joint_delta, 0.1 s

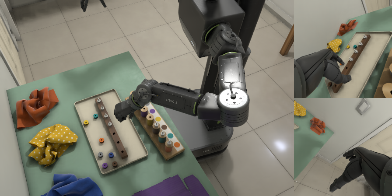R joints -18 127 22 120 90 -47 54, 494 -281 247, 0 0 -100, 100 0 0, 81, tips 13 -10 103, 18 89 104, 3 90 105, -11 90 102, -24 88 86. L joints 111 71 -121 121 63 -49 47, 494 269 105, -1 0 -100, -97 23 1, 22, tips 13 -15 105, 13 -63 105, 6 -37 62, -8 -34 54, -18 -33 50. Torso joints 611. Base. Camera 594 910 1065, -18 -58 -79, -96 29 0

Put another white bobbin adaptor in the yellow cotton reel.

R501499500500501500499500 L443383509410439511629501t500500500i500500500m500500500r500500501l500500501 B500500500
